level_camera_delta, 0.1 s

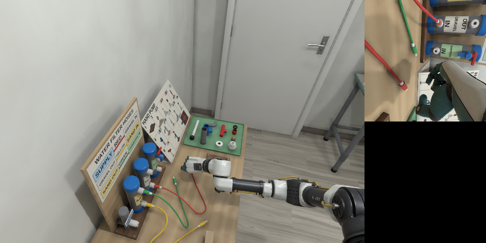R 42 936 713, -11 64 76, -99 1 -16, 15, tips 17 26 106, 17 68 107, 7 44 74, -10 40 66, -21 39 59. Base. Camera 1001, 0 67 74, 100 1 0

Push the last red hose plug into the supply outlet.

R499511503500497500499t500500500i500500500m500500500r500500500l500500500 B500500500
